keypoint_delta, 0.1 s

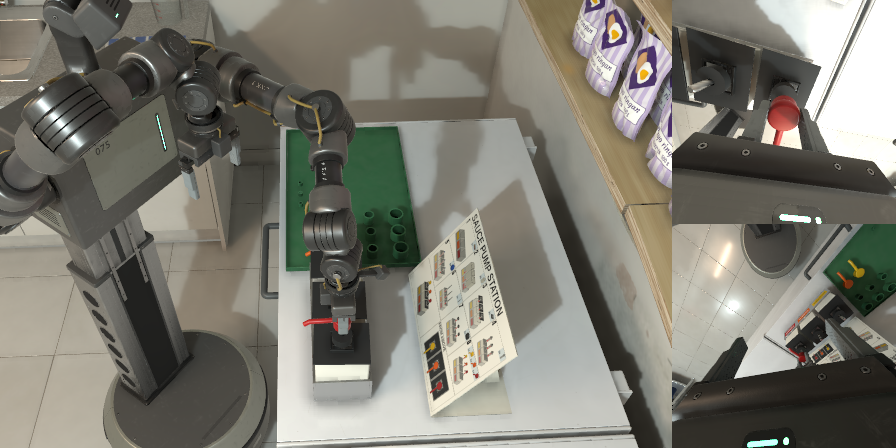R -239 891 945, 0 100 0, 58 0 82, 110. L 16 1175 796, 2 100 0, 6 0 -100, 40. Base. Camera 1434, 0 74 67, 100 0 0

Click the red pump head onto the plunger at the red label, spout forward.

R503501499499499500499499500 L501515500498500510499500490 B500500500
